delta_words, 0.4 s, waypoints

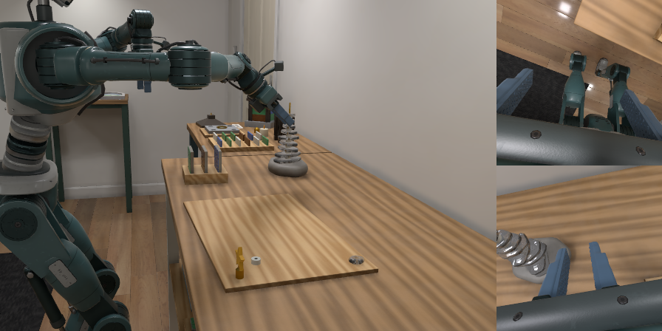R 113 201 1294, 68 71 21, 29 0 -96, 26. L -336 136 1519, 0 100 0, 40 0 -92, 110. Base. Camera 387, 0 25 97, 100 -2 0

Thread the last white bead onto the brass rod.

R down 38 near 153 cw 23 L right 0 B500500500
